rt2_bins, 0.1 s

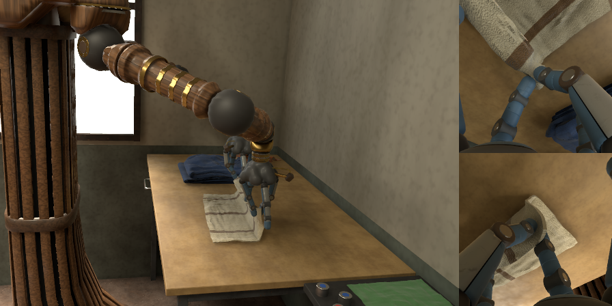R 588 -212 916, 2 0 -100, -100 0 -2, 0, tips 0 -10 181, 116 0 177, 0 7 183, -116 0 177. L 631 196 906, 1 1 -100, -100 0 -1, 2, tips 0 10 179, 116 0 177, 2 -12 179, -115 0 177. Base. Camera 133 -1509 1484, 25 93 -26, 97 -24 7

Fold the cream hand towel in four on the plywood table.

0 124 129 128 128 123 128 255 128 128 128 128 128 128 128 128 128 128 128 128 125 128 128 128 123 128 255 128 128 128 128 128 128 128 128 128 128 128 128 128 128 128
